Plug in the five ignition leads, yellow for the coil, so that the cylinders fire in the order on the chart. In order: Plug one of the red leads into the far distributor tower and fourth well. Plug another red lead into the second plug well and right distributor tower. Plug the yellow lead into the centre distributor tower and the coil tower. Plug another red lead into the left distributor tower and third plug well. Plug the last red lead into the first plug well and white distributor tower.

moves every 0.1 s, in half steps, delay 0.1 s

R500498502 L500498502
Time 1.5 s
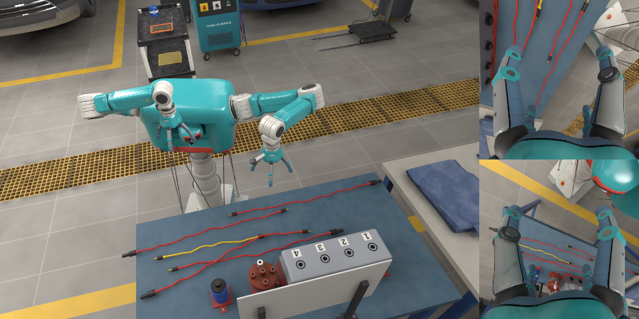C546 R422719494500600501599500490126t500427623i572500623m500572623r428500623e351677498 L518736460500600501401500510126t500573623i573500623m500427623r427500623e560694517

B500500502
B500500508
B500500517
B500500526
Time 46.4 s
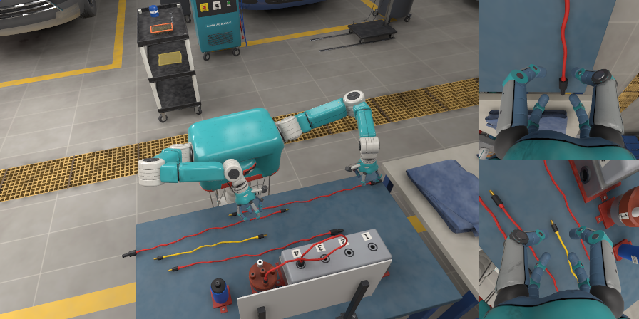C546 R497770433530591472419508442046t500471623i529500623m500530623r470500623e409713443 L627786487517598504416513553054t500533623i534500623m500466623r467500623e620735558

R465516542514480531500 L530502515
R467520542512478531500e514496500 L530502515
R465524542511478529500 L530502515502500498500
R463532545511480529500 L530502515
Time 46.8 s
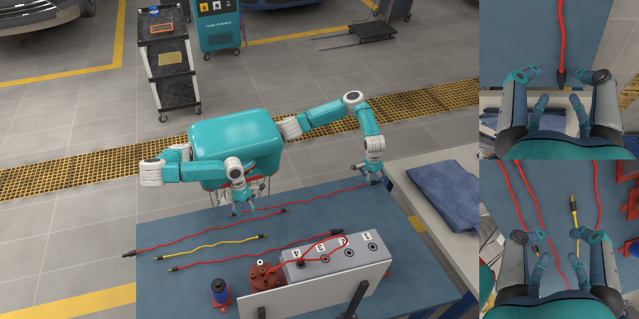C546 R490774441515597483427499431046t500471623i529500623m500530623r470500623e411713443 L633787490517598504416513553054t500533623i534500623m500466623r467500623e620737560

R463542545511480529500 L528502513
R468546540511482527500 L526502513
R472546533511484523500 L523500511
R479538527506488515500 L517498508
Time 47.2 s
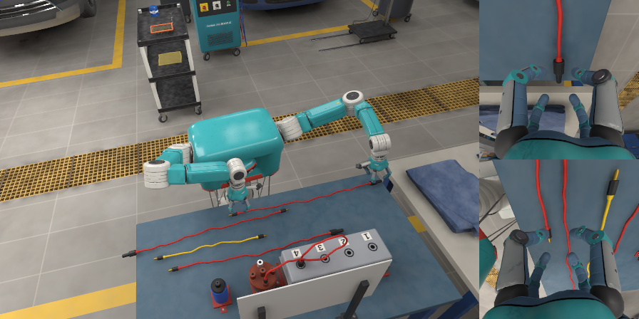C546 R481783452493600493441491419046t500471623i529500623m500530623r470500623e415715441 L640788493518598505416513553054t500533623i534500623m500466623r467500623e620738562

R486524518503492510500 L509498505
R493510509 L504498504
hold
hold
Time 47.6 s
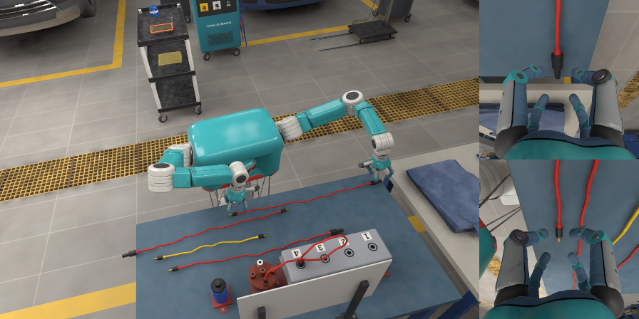C546 R477789456485599496448489415046t500471623i529500623m500530623r470500623e417717440 L642788494518598505416513553054t500533623i534500623m500466623r467500623e620738563

hold
R502508504500500500500 L488508497
R505522506 L477522495
R509536505e522512495 L469534490
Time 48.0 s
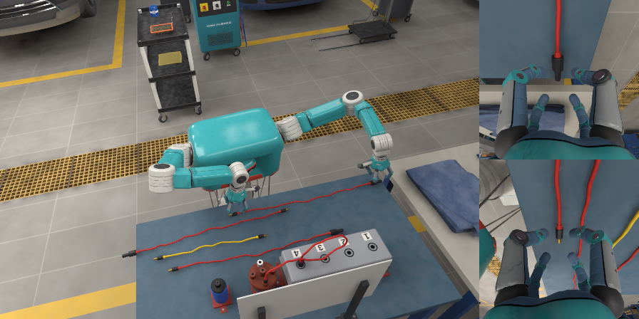C546 R477791456485599496448489415046t500471623i529500623m500530623r470500623e418717440 L641790493518598505416513553054t500533623i534500623m500466623r467500623e620738563

R511542505 L462540488
R509536505 L469538492500502500500
R504526504 L481530496
R502516504 L492522499
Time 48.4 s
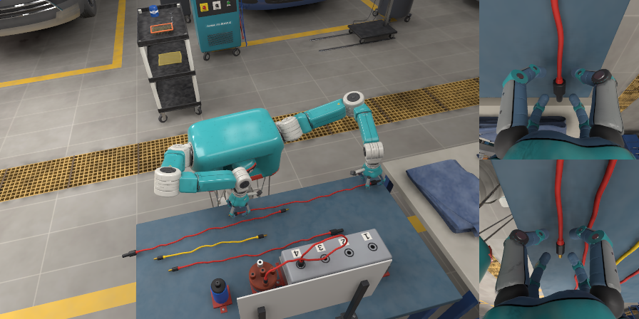C546 R479799457485599496448489415046t500471623i529500623m500530623r470500623e422721438 L634798491519598505417513554054t500533623i534500623m500466623r467500623e621738561

R502510504 L496514500
hold
R500504500 Lt500502500
Rt500507500i492500500m500492500r508500500 Lt500493500i492500500m500509500r509500500
Rt500510500i489500500m500489500r511500500 Lt500489501i489500501m500512500r512500500
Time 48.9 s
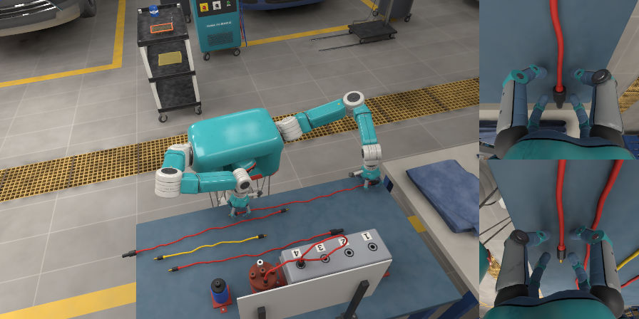C546 R480801457486599496448489415044t500472622i529500623m500530623r470500623e423722438 L634800491518598504417513554052t500532623i533500623m500466623r467500623e621738560

Rt500510500i489500500m500489500r512500500 Li489500501m500512500r512500500
Rt500510501i489500500m500488500r512500500 L502504502t500489500i488500500m500513499r513500499
Rt500507501i492500501m500490500r509500500 Lt500488500i487500500m500513500r513500500
R498502500t500514492i478500487m500477486r523500486 Lt500490497i487500495m500512495r512500495
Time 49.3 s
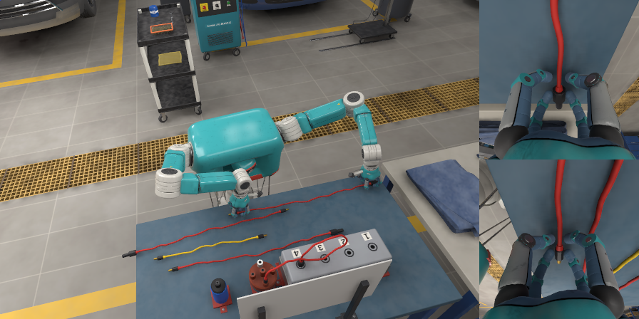C546 R480801457486599496448489415025t500482622i519500623m500520623r480500623e423722438 L633800491518598504417513554032t500522623i523500623m500477624r477500624e621738560

Rt500527478i462500465m500459463r541500463 Lt500480486i470500478m500534476r534500476
Rt500534467i456500448m500453445r547500445 Lt500467470i457500452m500550447r550500447
Rt500533468i458500447m500453443r547500443 Lt500466466i458500447m500551439r551500439
Ri458500448 Lt500468469i459500450m500550441r550500441
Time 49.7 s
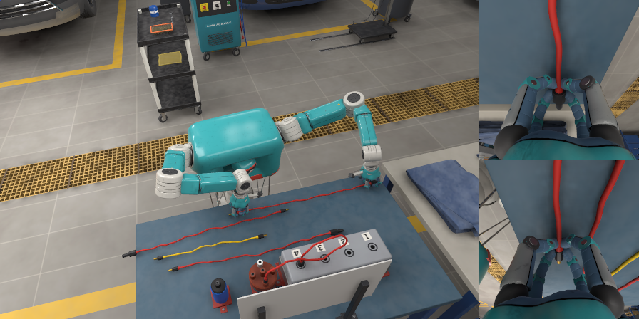C546 R480802457485599496448489415011t500491620i511500620m500515622r485500622e424722438 L634801491519598504417513554017t500510620i510500620m500480623r481500623e621738560

R500492500t500530473i460500455m500455451r545500451 L498494502
R502480502t500532468i458500448m500454443r546500443 L496482502m500550442
R506464503t500531471i459500452m500454447r545500447 L494464501t500470472i461500454m500550446r549500446
R508450503t500528477i462500461m500457457r543500457 L492448499t500473478i464500463m500547455r547500455
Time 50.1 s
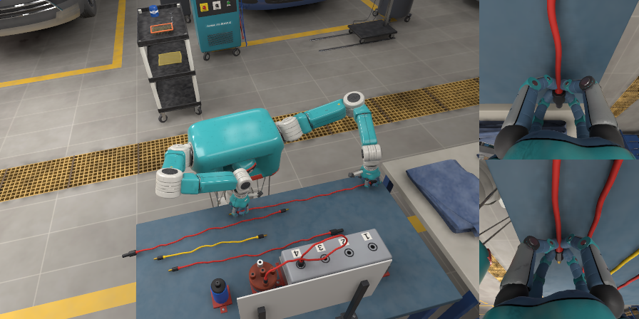C546 R480801457485599496448489415010t500491620i510500620m500515622r486500622e423722438 L633800491519598505417513554015t500509619i509500619m500481623r481500623e621738561

R508448503t500524481i465500468m500460464r540500464 L490448499t500476482i467500470m500544463r544500463
R507456505 L490458501
R504472504t500525481 L494472501
R502488502 L498486500m500545462
